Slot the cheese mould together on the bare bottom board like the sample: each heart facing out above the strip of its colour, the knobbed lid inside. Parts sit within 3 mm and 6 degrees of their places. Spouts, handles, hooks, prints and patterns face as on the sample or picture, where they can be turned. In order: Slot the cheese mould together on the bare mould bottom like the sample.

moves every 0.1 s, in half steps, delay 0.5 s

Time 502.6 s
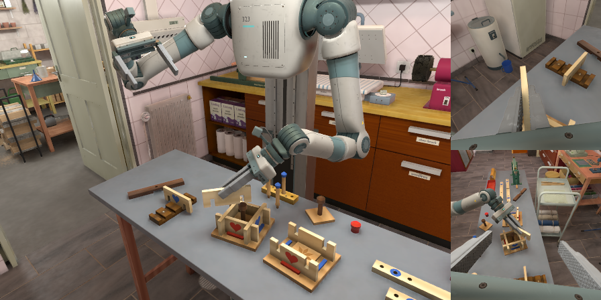C526 R444550492551562440419512442128e396565593 L490629447419558488485499599011e607620505

L600516441498456500500
L591524448500462500500
L572534461500468500500
L555540471500476500500
L534538483
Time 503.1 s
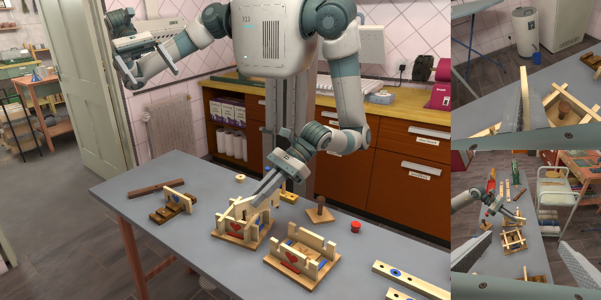C526 R444550492551562440419511442128e396565593 L514629432429558460450499587011e614619522

L519530492500492498500
L510518497
hold
L502502500
hold
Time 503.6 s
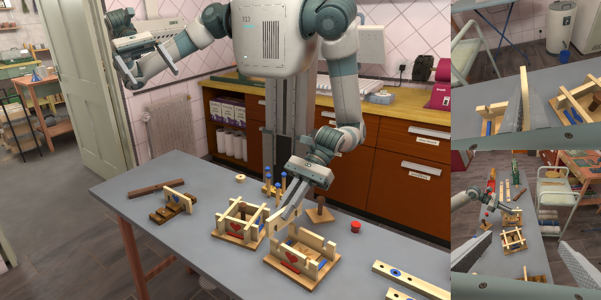C526 R444550492551562440419511442128e396565593 L530635423440558445432499573011e613619530

hold
hold
hold
hold
hold
hold
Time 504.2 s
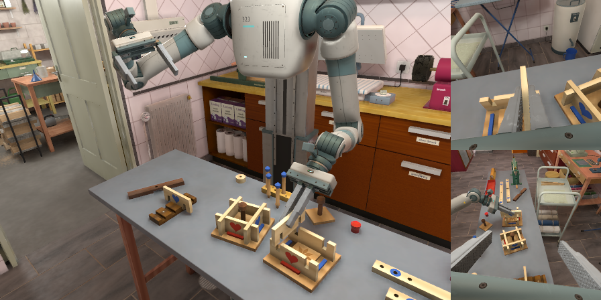C526 R444550492551562440419511442128e396565593 L532639422442558443429500571011e612619532

L502500500
L504504500
L504508500
L504510502
L504512502
L502512500
L502512500
L502512500
L502512502
L502512502
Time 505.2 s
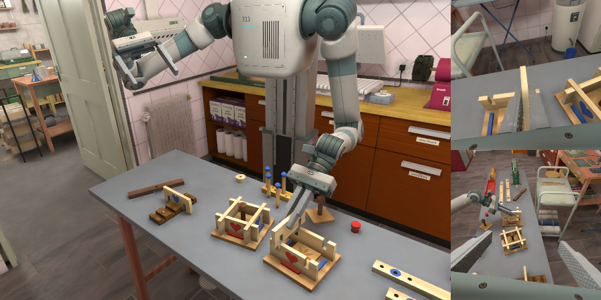C526 R444550492551562440419511442128e396565593 L532641422442558443429500571011e612619533

L502512500
L502512500
L502512500
L502512502
L502512502
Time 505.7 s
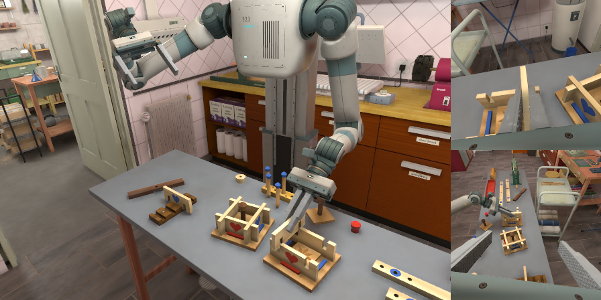C526 R444550492551562440419511442128e396565593 L532643422442558443429500571011e613619533

L502512502
L502512500
L502512500
L502514500
L502514500
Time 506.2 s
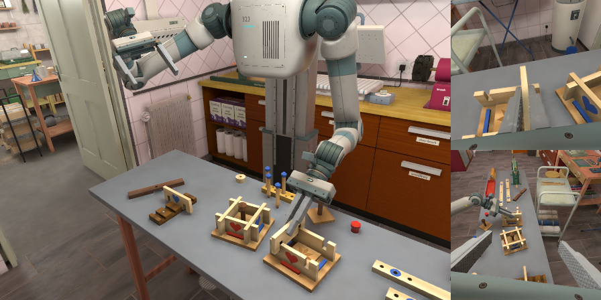C526 R444550492551562440419511442128e396565593 L532646422442558443429500571011e613619534

L504514502
L502512502
L502512502
L502512500
L502512500
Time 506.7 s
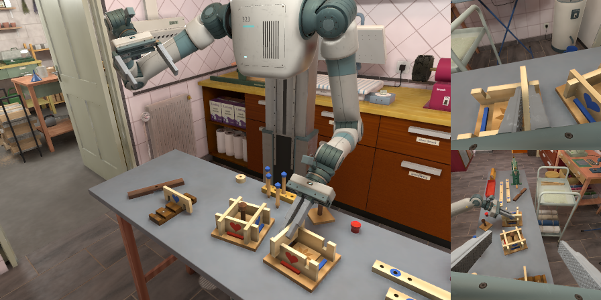C526 R444550492551562440419511442128e396565593 L532650422442558443429500571011e613618534

L502512500
L502512500
L502512500
L504512500
L504508500
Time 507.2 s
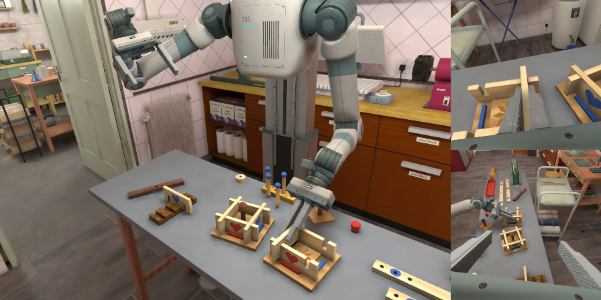C526 R444550492551562440419511442128e396565593 L532652422442558443429500571011e613618534

L504506502
hold
L502502502500500500500
hold
hold
